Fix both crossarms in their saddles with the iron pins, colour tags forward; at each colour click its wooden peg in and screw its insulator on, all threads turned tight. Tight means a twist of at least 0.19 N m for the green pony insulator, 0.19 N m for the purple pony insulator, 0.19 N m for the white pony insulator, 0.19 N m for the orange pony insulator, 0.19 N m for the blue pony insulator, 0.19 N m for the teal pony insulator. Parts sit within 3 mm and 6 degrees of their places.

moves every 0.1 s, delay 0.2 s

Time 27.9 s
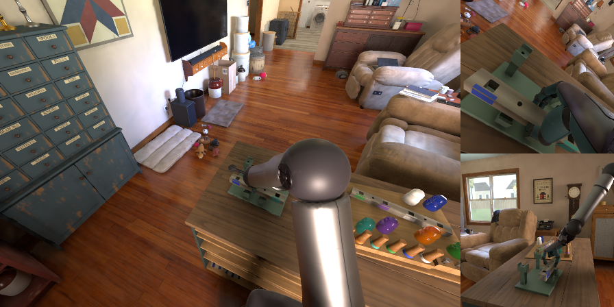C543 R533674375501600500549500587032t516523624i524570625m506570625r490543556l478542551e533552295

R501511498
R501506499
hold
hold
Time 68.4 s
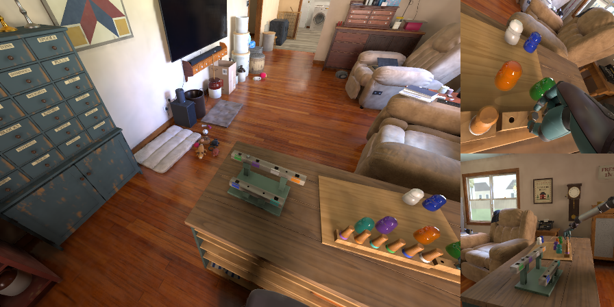C543 R706680296500600500577500564009t515530625i515564625m507543574r490540567l479539560e627587225

Rt500505500i501495500
Rt500504499i500496499r500500499
Rt501510496i501490496m500500497r500500497l500500498
Rt502517494i503484494l501500497
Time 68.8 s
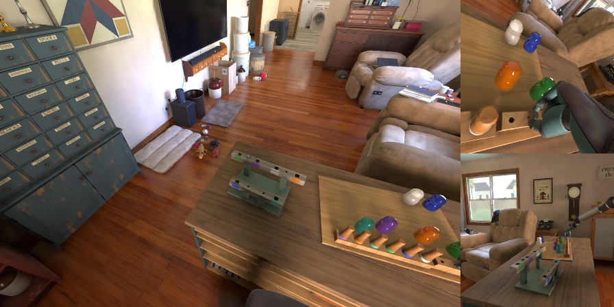C543 R706680296500600500577500564003t515534625i516561626m507543575r490540567l478539559e627587225

Rt502518493i503484494m500500497r500500497
Ri503484494m500500497r500500497l501501497
Ri502483494m500500497r500500497
Rm500500497r500500497l500500498
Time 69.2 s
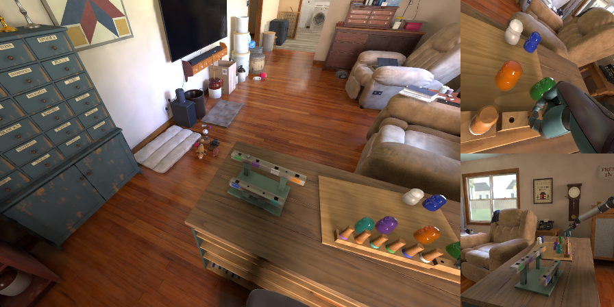C543 R706680296500600500577500564002t515535624i517560625m507543571r490540563l479539557e627587225

Rm500500497r500500497l500500498
hold
Rm500500497r500501497l500501498
R499491499
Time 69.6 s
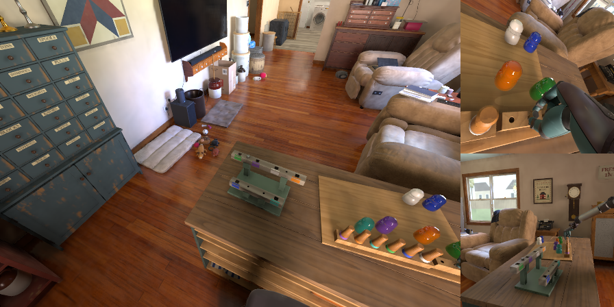C543 R706680296500600500577500564002t515535624i516560626m507544568r490540559l479540554e627587225

R499476499m500500497l500501498
R498458500r499501499
R496443502e487475494
R488439507m500501499r499501499
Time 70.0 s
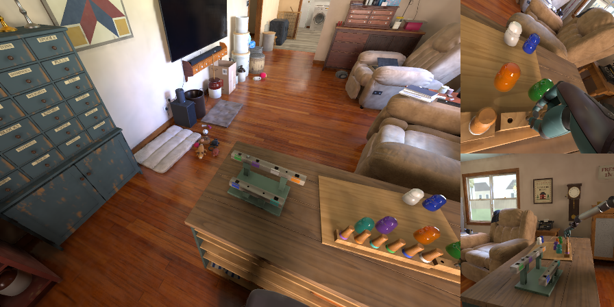C543 R705677296500600500577500564002t515535624i516560626m507544565r490541557l478541552e626586225

R475444516500501500500
R461454525
R450466532500502500500m500501499r500502499l500501500
R445475535500502500500e472457522
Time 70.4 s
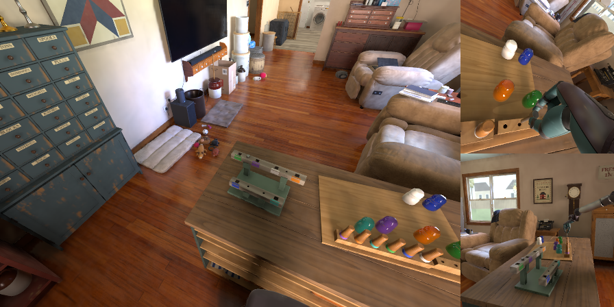C543 R701658299500600500577500564002t515535624i516560626m507545563r490542556l478541551e621576224

R442482536500503500500e471460526
R441487537e470464529
R440490537500503501500
R440491538
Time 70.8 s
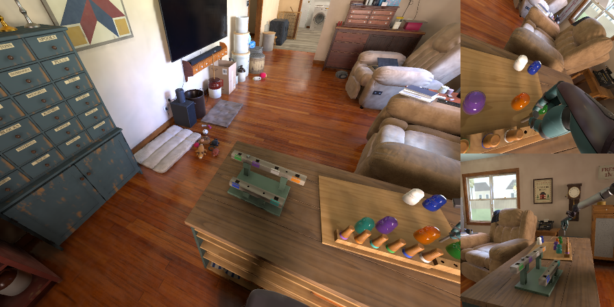C543 R684650311500600500579500561002t515535624i516560626m507545562r490543556l478542551e612561231

R441492538500502501500
R441493538500502500500
R441494538500503500500e467480534
R440494538e469483531
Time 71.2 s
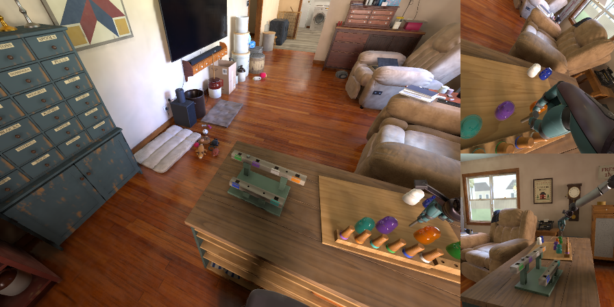C543 R665647324499600500580500560002t515535624i516560626m507545562r490543556l478542551e601550242

R440494538500503500500e471487529
R441494538e473489527
R441493538500503500500e475492526
R441494537t503516494e478495525
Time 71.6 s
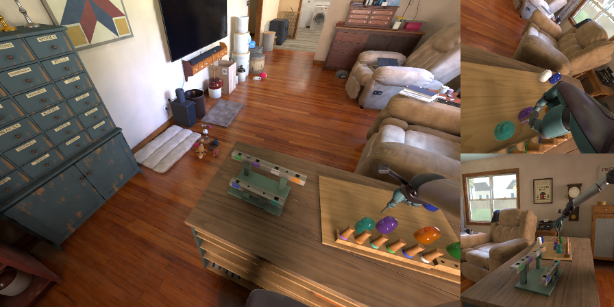C543 R646646337500600500582500557002t515535624i516560626m507545562r490543556l478542551e591544253

R441493538500502500500e480497524
R441494537500502500500e483500524
R441494538500503500500e485502525
R441494538
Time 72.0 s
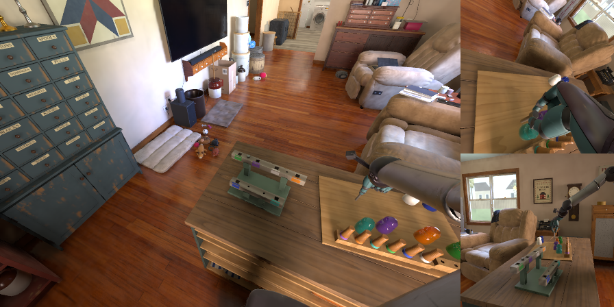C543 R627644350500600500584500555003t516535624i516560626m507545562r490543556l478542551e583542262

R441494538500503500500
R441494537
R441494537500502500500
R441495537500502500500e489512532
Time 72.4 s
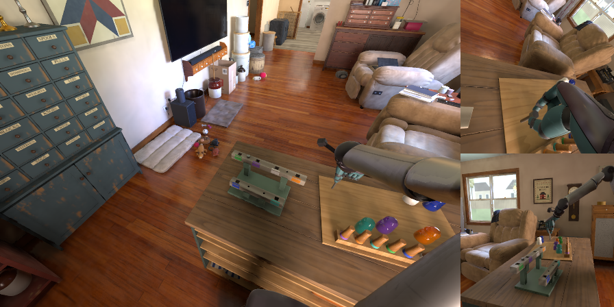C543 R608642363500600500585500552003t516535624i516560626m507545562r490543556l478542551e578543270

R441496538500503500500
R442498538
R442499538501502500500
R447503534501502500500
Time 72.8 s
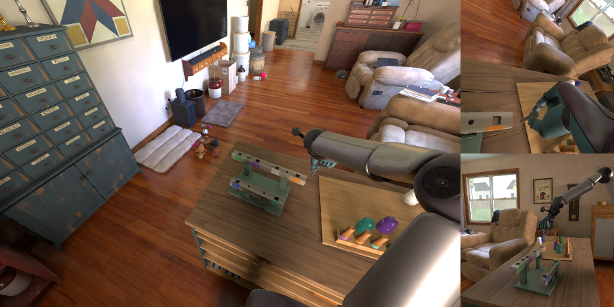C543 R589640376500600500587500550003t516535624i516560626m507545562r490543556l478542551e574546280

R456507527
R470509518e491516524
R484506509
hold
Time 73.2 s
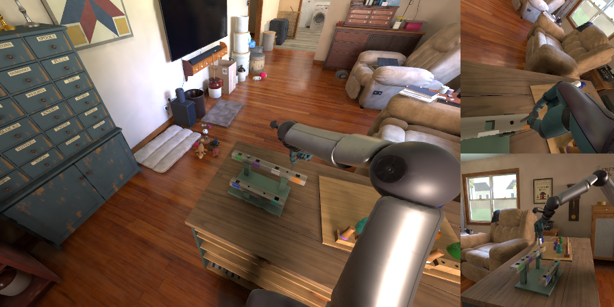C543 R572642387500600500588500548003t516535624i516560626m507545562r490543556l478542551e568552292

hold
hold
hold
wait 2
R502499498500501500500t501516495i502482493
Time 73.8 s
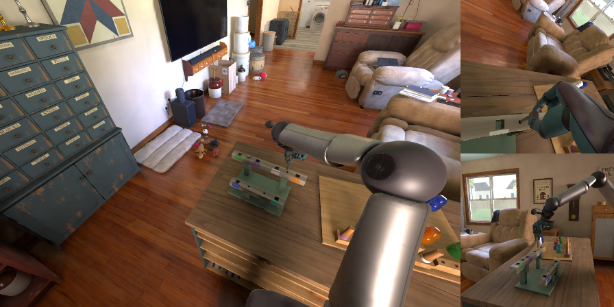C543 R569643389500600501588500548003t516535624i516560626m507545562r490543556l478542551e568554295

hold
hold
hold
R502502498501500504500
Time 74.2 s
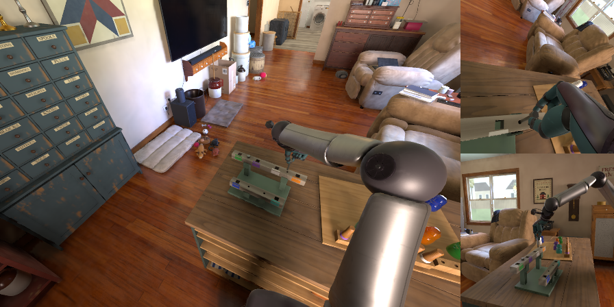C543 R569643389500600500588500547003t516535624i516560625m507545562r490543556l478542551e568554295

R502505497503500508500
R503507497503500509500
R502508497503500508500
R501509498
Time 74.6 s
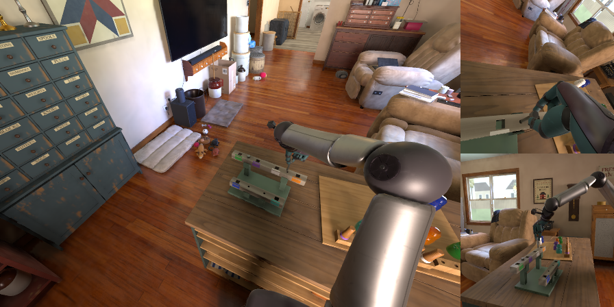C543 R570644389495600502588503547003t516535624i516560625m507545562r490543556l478542551e569554294

R500509498
R500507498
hold
hold
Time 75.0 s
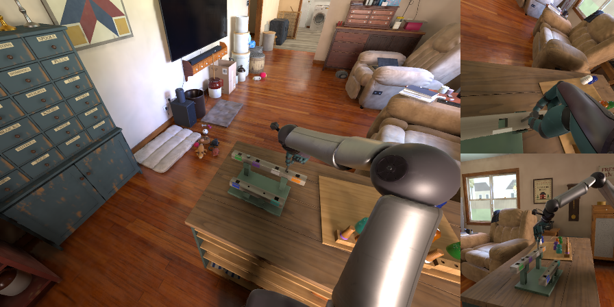C543 R570647389490599504588507547003t516535624i516560625m507545562r490543556l478542551e571554294

hold
R500499498
R500495498499499499500
R499494498499499496500
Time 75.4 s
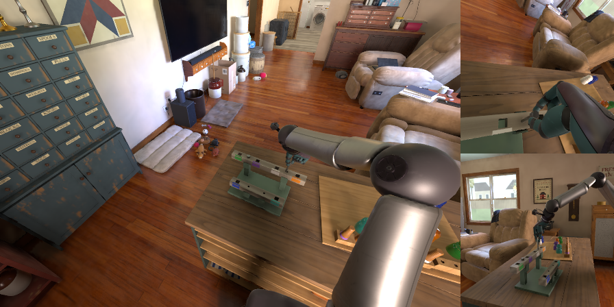C543 R570647389490599505588507547003t516535624i516559625m507545562r490543556l478542551e571554294

R499494499498500493500
R499495499498500492500
R499498500498500492500
R500502499499500494500
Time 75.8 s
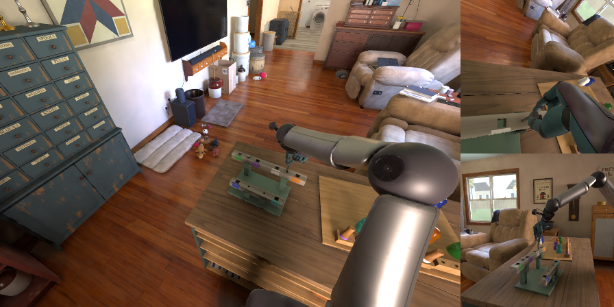C543 R570645388494600503588504547003t516535624i516559625m507545562r490543556l478542551e570554294

R500505499
R500506499
R500506499
hold
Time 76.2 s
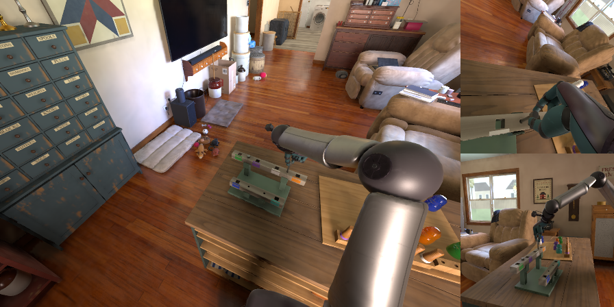C543 R570647389501600501588499547003t516535624i516559625m507545562r490543556l478542551e567555295

R501503498
hold
hold
hold
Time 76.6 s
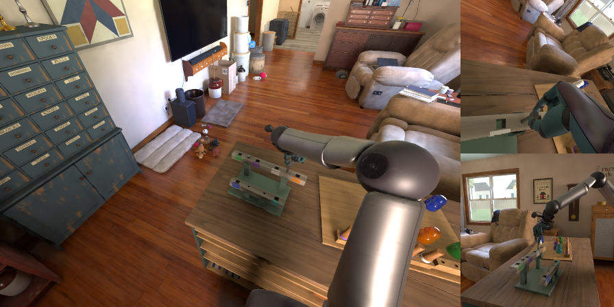C543 R570647389501600501588499547003t516535624i516559625m507545562r490543556l478542551e567555296

R500509498t501520493i504480492
R500515498t502526489i505474488
R500521498t502527488i505473487
R501524498i504472487e503510510
R501521498t504526489
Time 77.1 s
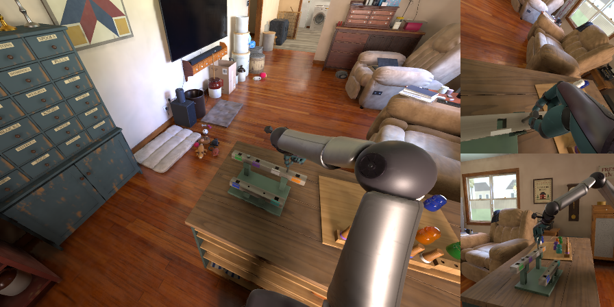C543 R570649389501600502588498547002t515536624i517559625m507545562r490543556l478542551e567555297

hold
hold
hold
hold
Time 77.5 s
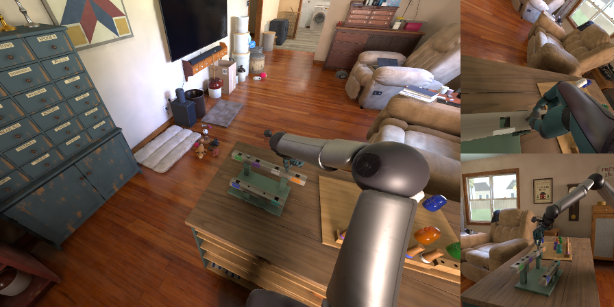C543 R570654389501600502588498547002t514535624i516559625m507545562r490543556l478542551e567558299

R501504497t504521492i504479491
R501502497t501507498i501493498
R501500498t500499500i499501500
R501498498t500497500i498503500
R501491498t500495500i499505500
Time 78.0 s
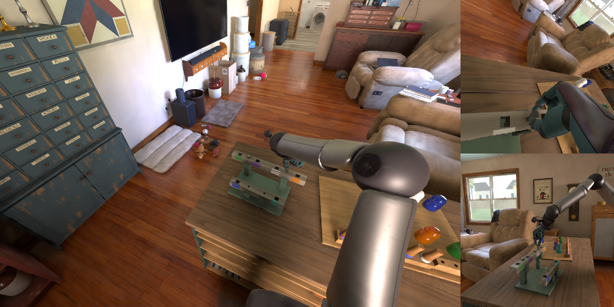C543 R570654389501600502588498547002t515535624i518560625m507545562r490543556l478542551e567558299

R501483498t500494500i499506500m500499505r500498504l501498503
R503478499t500495500i499503500m500499504r500499503l500499503
R507480501m500499507r500498507l500499504
R512486503t501500500m500500503r500499504l500499502
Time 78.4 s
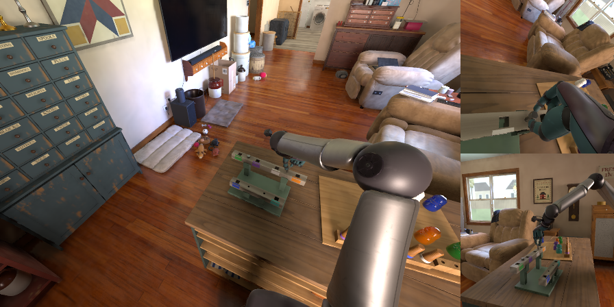C543 R570652389501600501588499547010t514530624i515565625m507545563r490543556l478542551e567557298

R515494505t501500500m500498505r500500504l501498504
R512500504m499499504r500500502l501499504
R508506502r500500502l501499504
R504510500r500500502l500500502
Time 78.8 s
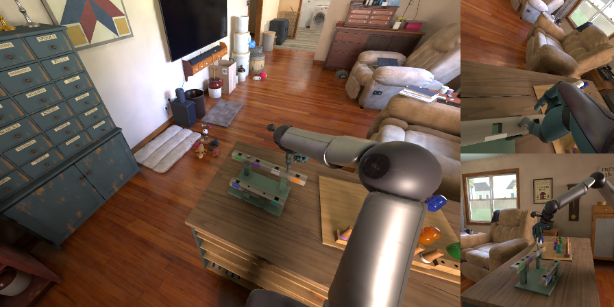C543 R573647390501600501588499547012t515528624i515566625m507544569r490541563l478540556e568555296

R502514499m500501502r500500502l500500501
R501517498r500499501
R500518498r500499501e503509507
R500523498
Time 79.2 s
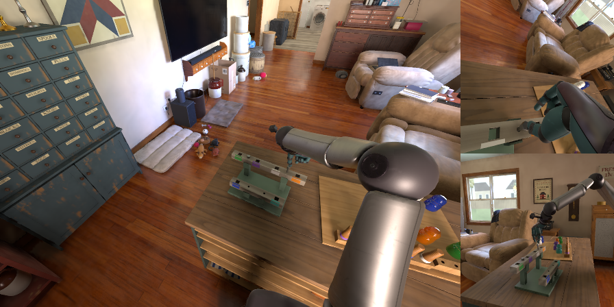C543 R574650391501600501588499547012t515528624i515566625m506543573r490541565l478539559e569557297

R501525499
R501522498
R501518498t501500501
R501513498
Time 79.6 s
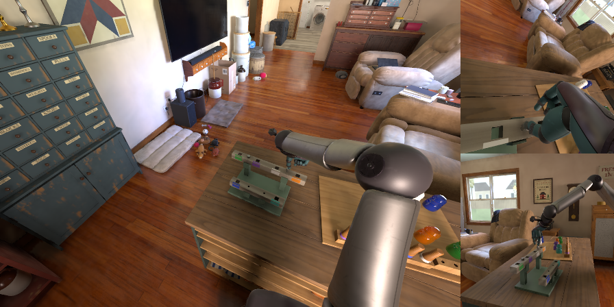C543 R574654391500600501588499547012t514527624i515566625m506543574r490540566l478539560e570559300

hold
R501512498
hold
Rt502501501
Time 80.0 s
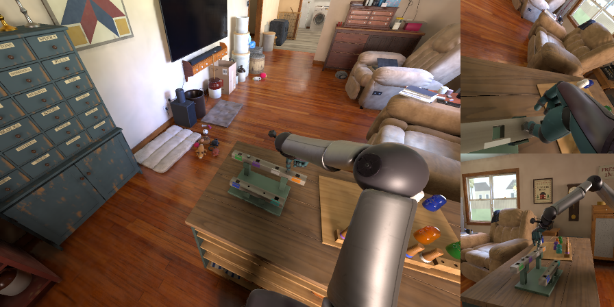C543 R575656392500600502588499548012t514527624i515566625m506543574r490540566l478539560e570560301

hold
R503505497
R506491495
R518484487t502498501i500502500
R535481476500499498500t501498500
R549484465500498499500t499498500e519477466
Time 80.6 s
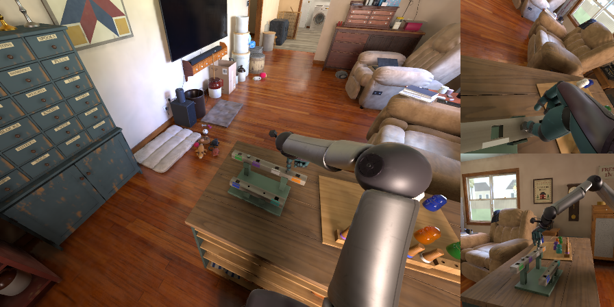C543 R575655390500600501588500547012t516528625i515566625m506543574r490540566l478539560e570559299

R557492459500497500500t499499499e522479464
R559498459e523483465
R559502459500497500500e520486468
R559504459e518488470
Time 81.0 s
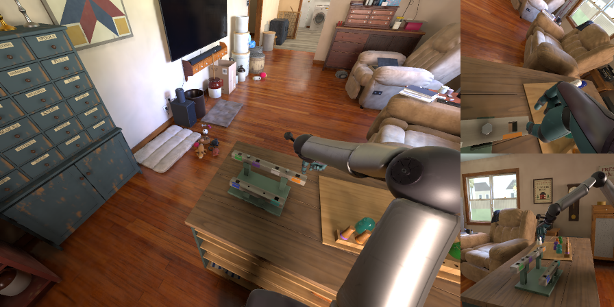C543 R590651380501600501587499549015t516526625i515568625m506544574r490540566l478539560e574552290

R560506458500497500500e517490471
R560506458e517493472
R560507458500498500500e518495474
R560506458500498500500e519497475
